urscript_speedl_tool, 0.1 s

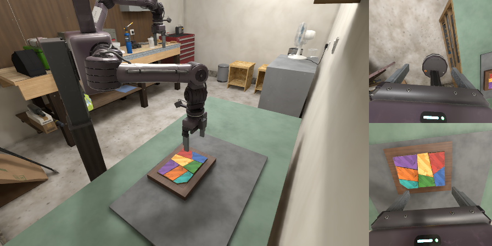R 38 469 618, 0 100 -1, 58 0 81, 110. L -171 204 1344, 0 100 0, 55 0 -83, 110. Base. Camera 638, -1 53 85, 100 1 0

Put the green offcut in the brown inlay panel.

halt
